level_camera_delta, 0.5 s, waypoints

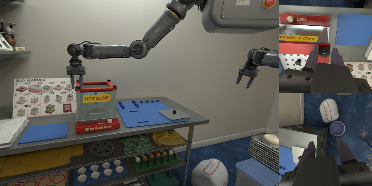R 720 163 1019, 5 94 34, 60 24 -76, 56. L -362 200 879, 0 100 1, -97 0 -22, 34. Base. Camera 482, 1 25 97, 100 -5 0

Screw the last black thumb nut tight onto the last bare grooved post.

R500500500 L500500500499416500484 B500500500
